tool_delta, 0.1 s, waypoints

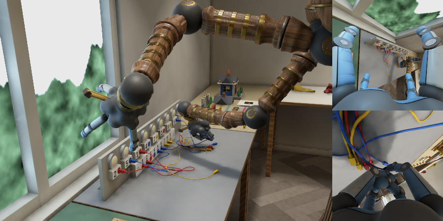R 231 692 1719, 51 77 39, 61 -64 47, 0, tips 0 18 153, 9 0 176, 0 -23 110, -18 0 179. L -170 308 955, -33 51 79, -47 -82 33, 195, tips 0 110 179, 110 0 179, 0 -110 179, -110 0 179. Base. Camera 747, -1 29 96, 100 3 0

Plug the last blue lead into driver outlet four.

R500500500t500505493i482500487m500497504r519500489 L500500500500500500500
